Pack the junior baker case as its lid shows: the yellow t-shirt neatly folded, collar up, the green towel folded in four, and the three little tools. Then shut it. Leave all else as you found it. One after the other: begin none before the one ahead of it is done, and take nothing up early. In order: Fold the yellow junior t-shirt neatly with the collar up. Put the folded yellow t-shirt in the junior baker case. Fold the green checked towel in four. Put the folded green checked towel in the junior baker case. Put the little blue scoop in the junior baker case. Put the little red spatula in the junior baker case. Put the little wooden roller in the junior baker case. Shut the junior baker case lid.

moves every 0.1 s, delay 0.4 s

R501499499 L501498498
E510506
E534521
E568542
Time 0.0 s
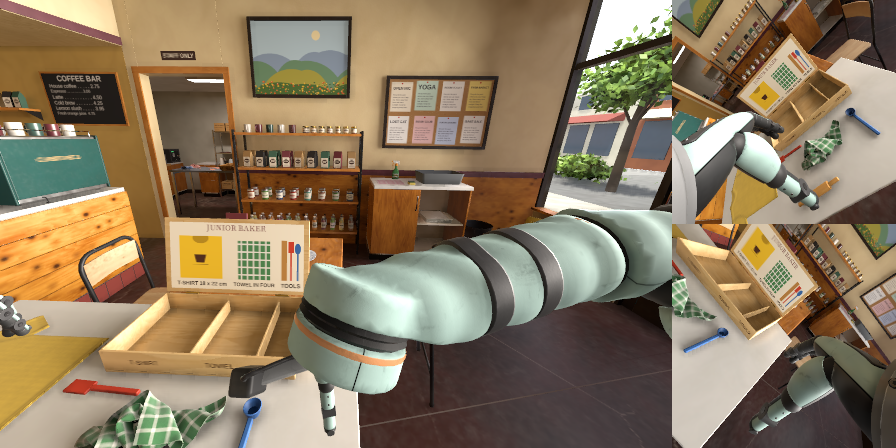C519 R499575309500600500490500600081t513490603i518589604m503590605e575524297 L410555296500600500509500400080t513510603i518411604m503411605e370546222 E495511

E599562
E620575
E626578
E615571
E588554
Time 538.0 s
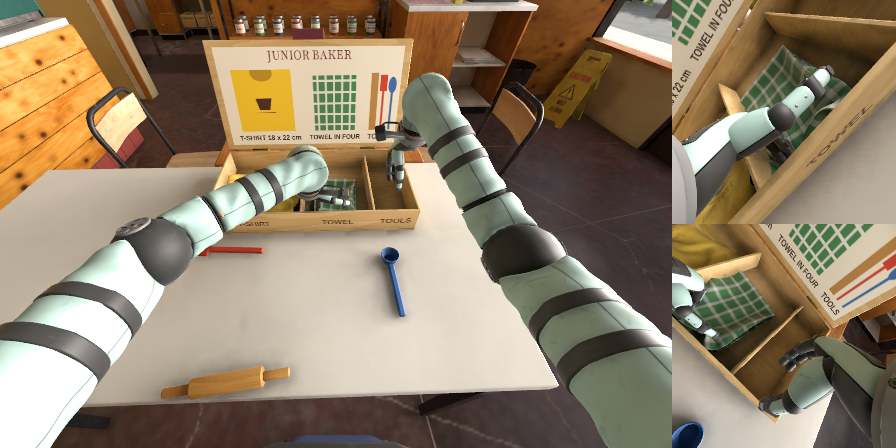C549 R535597367503594466493534594050t513508605i518571605m503571605e564573297 L486626363495596473503473404000t598472543i517462600m504461599e440571296 E500536

L501490501501501500500
L502492502502501500500
L504494503503502499500
L506496505504503498500
L508498508505504498500
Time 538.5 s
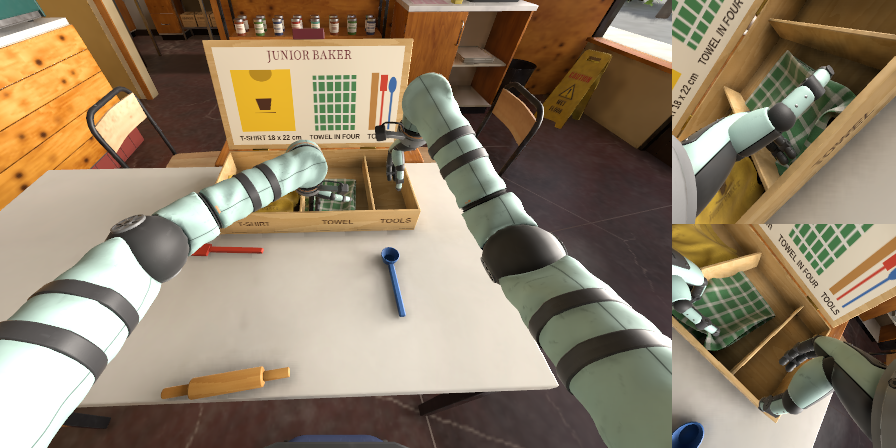C549 R535597367503594466493534594050t513508605i518571605m503571605e564573297 L486623364496596474503474403000t598472543i517462600m504461599e439569296 E500536

L510498510505504497500
L511498510505504497500
L511498509506504498500
L509499509506504498500
L507502507506503499500
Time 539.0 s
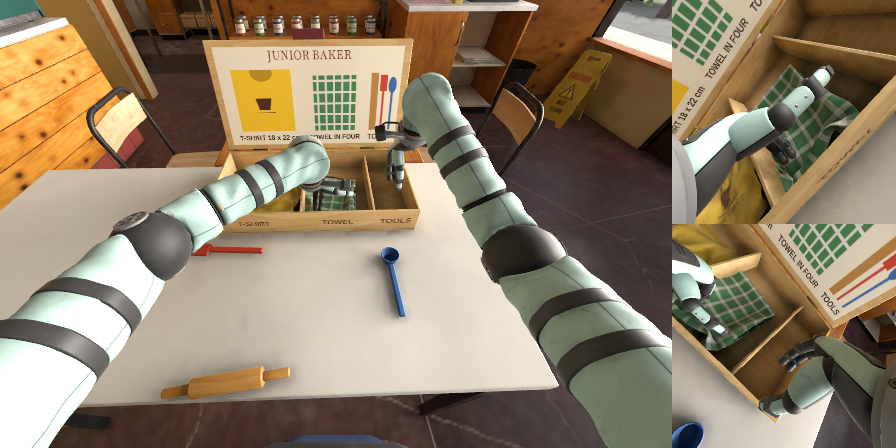C549 R535597367503594466493534594050t513508605i518571605m503571605e564573297 L489621368497598480498480402000t598472543i517462600m504461599e441569296 E500536

L505504506506502499500
L504506505505502499500
L503506504504502500500
L503505503503501500500
L502504502503501499500
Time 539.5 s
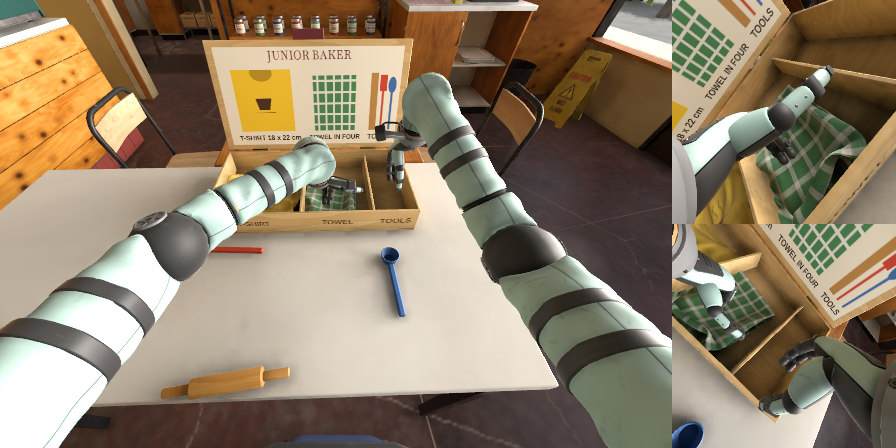C549 R535597367503594466493534594050t513508605i518571605m503571605e564573297 L494621374499599490490490401000t598472543i517462600m504461599e446569296 E500536

L501503501503501499500
hold
hold
hold
hold
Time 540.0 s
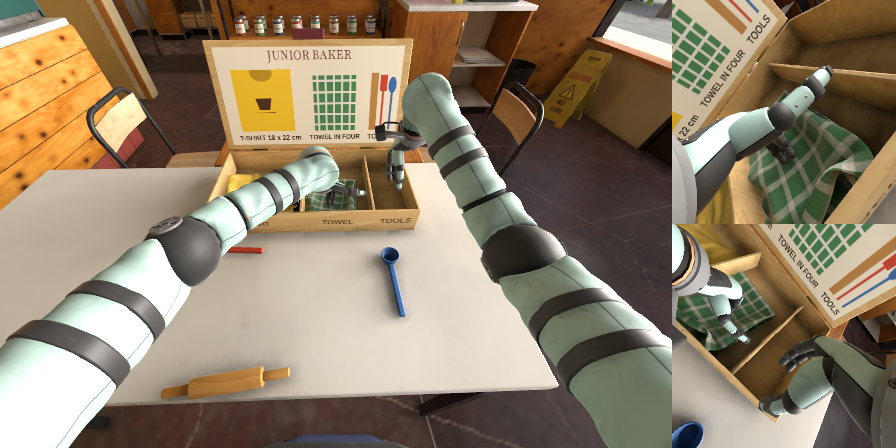C549 R535597367503594466493534594050t513508605i518571605m503571605e564573297 L497625378500600497487497401000t598472543i517462600m504461599e450570295 E500536

hold
L499499498
L499500498
L500500497
L500500497
L500500498
L499500498
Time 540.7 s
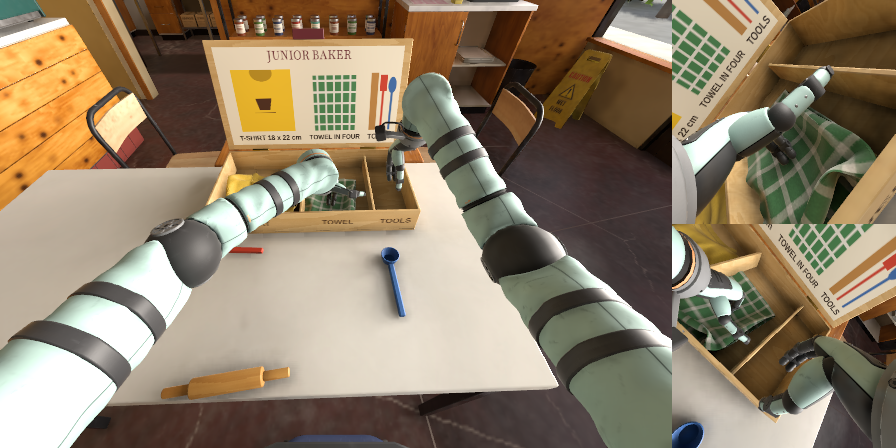C549 R535597367503594466493534594050t513508605i518571605m503571605e564573297 L497626378500600498487498401000t598472543i517462600m504461599e450571295 E500536

L499500497
L499500497
L499500498
L499501498
L499501497
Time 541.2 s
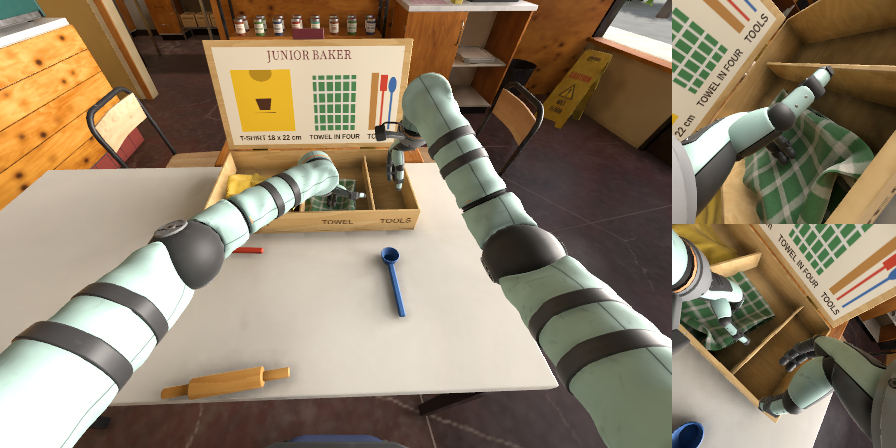C549 R535597367503594466493534594050t513508605i518571605m503571605e564573297 L497627378500600498487498401000t598472543i517462600m504461599e451571295 E500536

L499498498
L499498498
hold
hold
hold
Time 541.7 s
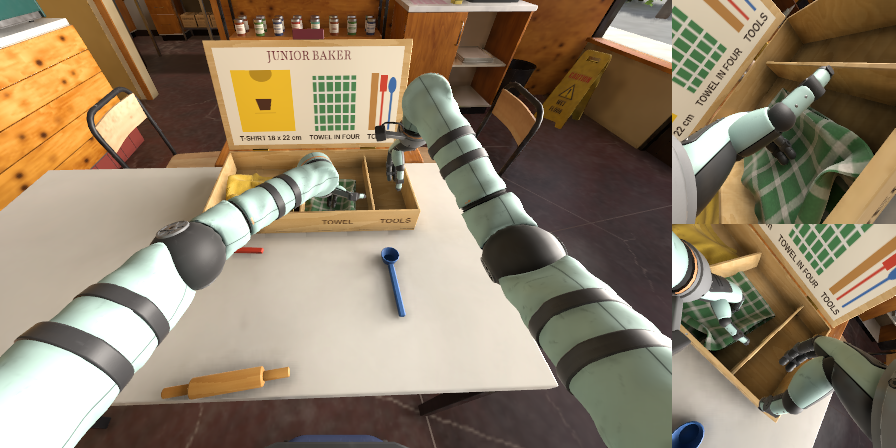C549 R535597367503594466493534594050t513508605i518571605m503571605e564573297 L497628378500600498487498401000t598472543i517463600m504461599e452572295 E500536

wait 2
L499498498501500500500
L499498500502500500500
L499499501503500500500
L500499501503500500500
L500498502503500499500
L500498502503500499500
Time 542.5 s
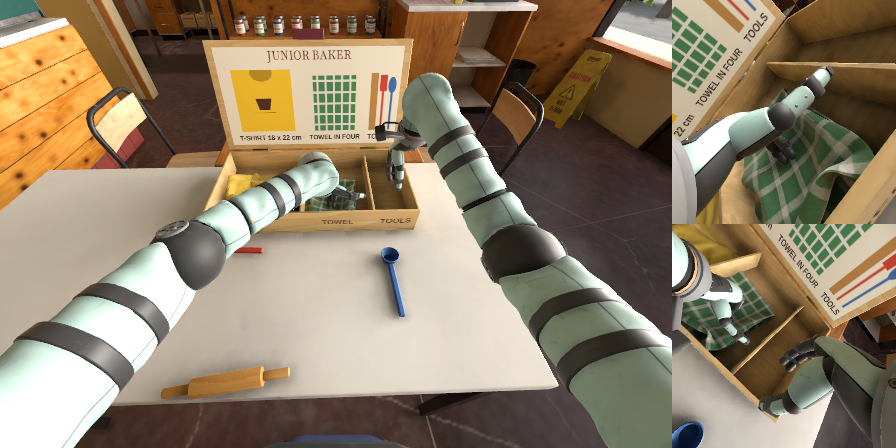C549 R535597367503594466493534594050t513508605i518571605m503571605e564573297 L497628378500600499487499401000t598472543i517463600m504461599e451572295 E500536

L499499501503500500500
L499499501503500500500
L499499502503500500500
L499499502503500500500
L500498501503500499500
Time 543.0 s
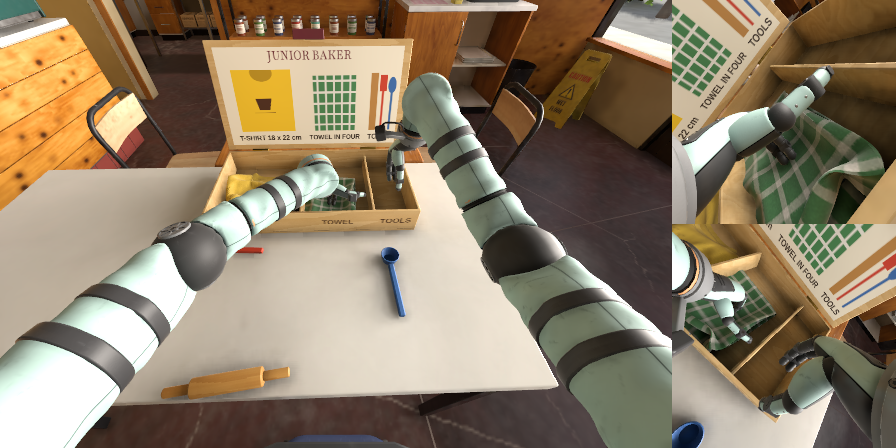C549 R535597367503594466493534594050t513508605i518571605m503571605e564573297 L497628381501600504487504401000t598472543i517464599m504461599e452572295 E500536

L500499501503500499500
L500499502503500500500
L499499502503500500500
L500499501503500499500
L500499501503500499500
